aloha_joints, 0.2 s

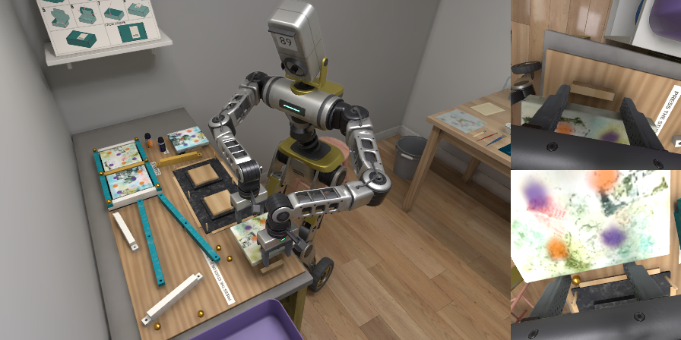R joints 81 -12 -80 55 -104 96 -4, 468 109 107, -1 -1 -100, 94 -34 -1, 66. L joints 79 43 -76 78 -100 94 103, 529 274 107, 1 1 -100, 94 -34 0, 66. Torso joints 404. Base. Camera 1021 634 944, -57 -52 -63, -66 75 -1
[1.377, 0.757, -1.331, 1.359, -1.746, 1.646, 1.802, 0.60, 1.413, -0.202, -1.388, 0.968, -1.813, 1.671, -0.076, 0.60, 0.404, 0.000, 0.000, 0.000]

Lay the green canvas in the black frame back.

[1.376, 0.752, -1.329, 1.367, -1.735, 1.646, 1.803, 0.60, 1.415, -0.207, -1.385, 0.963, -1.814, 1.661, -0.071, 0.60, 0.404, 0.000, 0.000, 0.000]
